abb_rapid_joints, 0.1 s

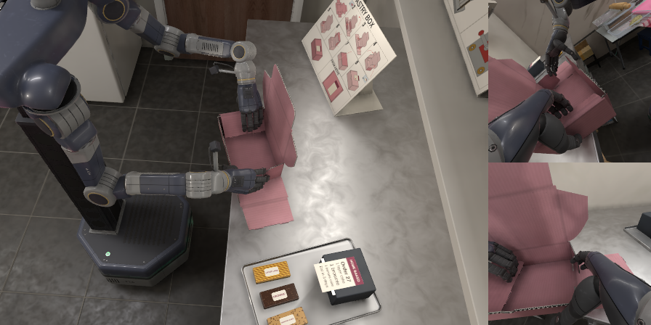R joints 30 11 -23 95 43 -69 11, 510 -116 63, 0 69 -72, 100 -5 -5, 96, tips 15 -15 121, 23 107 121, 2 119 121, -12 110 120, -28 107 101. L joints 38 39 -59 80 68 -77 -56, 498 89 47, 2 -9 -100, -23 97 -9, 47, tips 15 -16 125, 21 -78 125, 4 -77 126, -13 -77 122, -28 -80 109. Torso joints 638. Base. Camera 530 -801 1130, -2 56 -83, 100 6 2
T_ROB_R: MoveAbsJ [30.1,11.1,-23.4,95.0,43.3,-68.5,11.0], vmax, fine, tool0;
T_ROB_R: g_MoveTo 96.0;
T_ROB_R: Set_thumb [14.9,-14.9,121.3];
T_ROB_R: Set_index [22.6,107.1,120.6];
T_ROB_R: Set_middle [2.3,118.7,121.0];
T_ROB_R: Set_ring [-12.2,109.6,120.5];
T_ROB_R: Set_little [-27.9,106.8,100.7];
T_ROB_L: MoveAbsJ [38.1,39.0,-58.6,80.2,68.0,-76.6,-56.2], vmax, fine, tool0;
T_ROB_L: g_MoveTo 46.8;
T_ROB_L: Set_thumb [15.2,-15.6,124.6];
T_ROB_L: Set_index [21.1,-77.5,125.4];
T_ROB_L: Set_middle [3.9,-77.1,125.5];
T_ROB_L: Set_ring [-12.7,-77.3,121.7];
T_ROB_L: Set_little [-27.9,-79.7,108.7];
Set_torso [638.5];
Set_base [0.0,0.0,0.0];

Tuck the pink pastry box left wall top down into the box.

T_ROB_R: MoveAbsJ [30.0,11.4,-23.5,94.5,43.5,-69.0,11.3], vmax, fine, tool0;
T_ROB_R: Set_thumb [15.0,-15.4,121.5];
T_ROB_R: Set_index [16.6,118.1,117.6];
T_ROB_R: Set_middle [7.3,91.7,126.0];
T_ROB_R: Set_ring [-12.1,109.5,120.5];
T_ROB_R: Set_little [-27.8,106.8,100.7];
T_ROB_L: MoveAbsJ [38.1,39.1,-58.6,80.2,68.0,-76.6,-56.3], vmax, fine, tool0;
T_ROB_L: g_MoveTo 42.8;
T_ROB_L: Set_thumb [14.2,-18.6,124.6];
T_ROB_L: Set_index [21.1,-75.5,125.4];
T_ROB_L: Set_middle [4.1,-76.8,126.1];
T_ROB_L: Set_ring [-12.7,-77.4,121.7];
T_ROB_L: Set_little [-27.8,-79.7,108.7];
Set_base [0.0,-0.1,0.0];
